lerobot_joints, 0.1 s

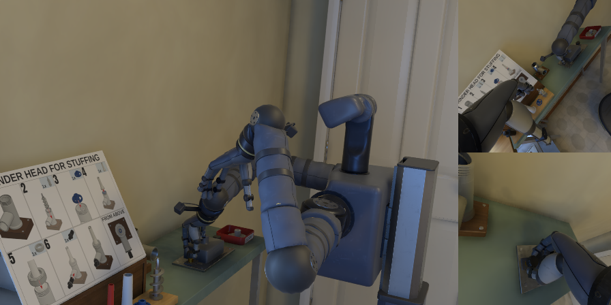R joints 96 -1 -99 93 -113 104 -53, 495 62 45, 0 0 -100, 82 -58 0, 13, tips 12 27 124, 16 67 125, 6 43 69, -9 40 62, -21 39 56. L joints 99 98 -32 128 123 -104 23, 250 351 317, 0 0 -100, -94 34 0, 96, tips 15 12 123, 21 -106 124, 4 -106 125, -13 -107 122, -28 -104 102. Torso joints 621. Base. Camera -262 1520 669, 40 -90 -19, -91 -42 7
{"right_j1.pos": 95.7, "right_j2.pos": -1.4, "right_j3.pos": -99.4, "right_j4.pos": 92.6, "right_j5.pos": -113.4, "right_j6.pos": 103.5, "right_j7.pos": -52.5, "right_grip.pos": 14, "right_thumb_x.pos": 12.3, "right_thumb_y.pos": 26.5, "right_thumb_z.pos": 124.0, "right_index_x.pos": 16.0, "right_index_y.pos": 66.7, "right_index_z.pos": 124.9, "right_middle_x.pos": 6.1, "right_middle_y.pos": 43.3, "right_middle_z.pos": 69.2, "right_ring_x.pos": -9.4, "right_ring_y.pos": 39.7, "right_ring_z.pos": 61.8, "right_little_x.pos": -21.0, "right_little_y.pos": 39.0, "right_little_z.pos": 55.5, "left_j1.pos": 98.6, "left_j2.pos": 98.2, "left_j3.pos": -32.1, "left_j4.pos": 128.0, "left_j5.pos": 123.4, "left_j6.pos": -104.4, "left_j7.pos": 23.3, "left_grip.pos": 100, "left_thumb_x.pos": 15.1, "left_thumb_y.pos": 12.0, "left_thumb_z.pos": 123.1, "left_index_x.pos": 21.1, "left_index_y.pos": -105.7, "left_index_z.pos": 124.2, "left_middle_x.pos": 4.0, "left_middle_y.pos": -106.2, "left_middle_z.pos": 125.3, "left_ring_x.pos": -12.5, "left_ring_y.pos": -106.9, "left_ring_z.pos": 121.5, "left_little_x.pos": -28.1, "left_little_y.pos": -104.4, "left_little_z.pos": 102.2, "t1.pos": 621.3, "forward.pos": 0.0, "left.pos": 0.0, "turn_left.pos": 0.0}

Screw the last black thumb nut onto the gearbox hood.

{"right_j1.pos": 97.9, "right_j2.pos": 6.7, "right_j3.pos": -101.5, "right_j4.pos": 103.2, "right_j5.pos": -120.5, "right_j6.pos": 88.0, "right_j7.pos": -72.9, "right_grip.pos": 13, "right_thumb_x.pos": 13.0, "right_thumb_y.pos": 27.1, "right_thumb_z.pos": 123.7, "right_index_x.pos": 16.1, "right_index_y.pos": 65.9, "right_index_z.pos": 124.7, "right_middle_x.pos": 6.0, "right_middle_y.pos": 43.4, "right_middle_z.pos": 69.9, "right_ring_x.pos": -9.5, "right_ring_y.pos": 39.9, "right_ring_z.pos": 61.4, "right_little_x.pos": -20.7, "right_little_y.pos": 39.0, "right_little_z.pos": 55.6, "left_j1.pos": 98.6, "left_j2.pos": 98.2, "left_j3.pos": -32.1, "left_j4.pos": 128.0, "left_j5.pos": 123.3, "left_j6.pos": -104.4, "left_j7.pos": 23.3, "left_grip.pos": 100, "left_thumb_x.pos": 15.1, "left_thumb_y.pos": 12.0, "left_thumb_z.pos": 123.1, "left_index_x.pos": 21.1, "left_index_y.pos": -105.7, "left_index_z.pos": 124.2, "left_middle_x.pos": 4.0, "left_middle_y.pos": -106.2, "left_middle_z.pos": 125.3, "left_ring_x.pos": -12.5, "left_ring_y.pos": -106.9, "left_ring_z.pos": 121.5, "left_little_x.pos": -28.1, "left_little_y.pos": -104.4, "left_little_z.pos": 102.2, "t1.pos": 621.3, "forward.pos": 0.0, "left.pos": 0.0, "turn_left.pos": 0.0}
